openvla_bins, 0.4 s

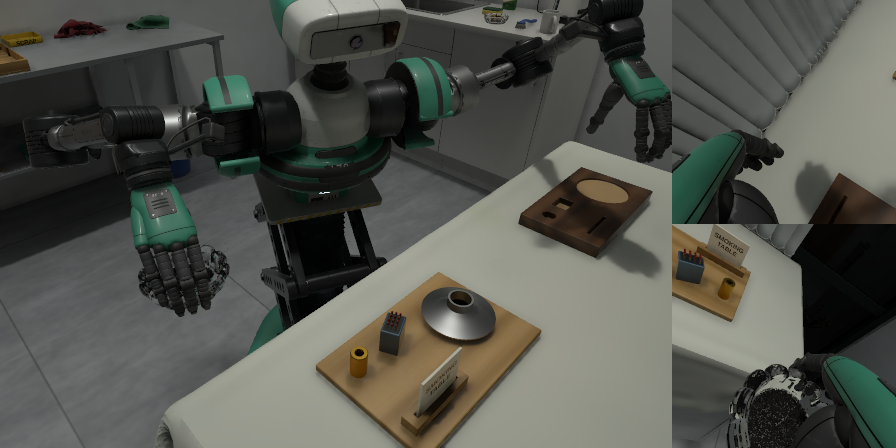R -210 74 685, 1 82 57, 46 50 -73, 96, tips 15 -17 120, 21 115 119, 4 108 125, -12 110 120, -28 103 103. L 489 -145 833, -1 82 57, -33 -54 77, 96, tips 15 12 123, 21 -106 124, 4 -106 125, -13 -107 122, -28 -104 102. Base. Camera 1448, 1 -82 -57

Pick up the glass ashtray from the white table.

55 156 137 127 134 133 255 128 128 128 128 128 128 128 128 128 128 128 128 128 128 128 128 128 128 128 128 128 255 128 128 128 128 128 128 128 128 128 128 128 128 128 128 128 128 128 128
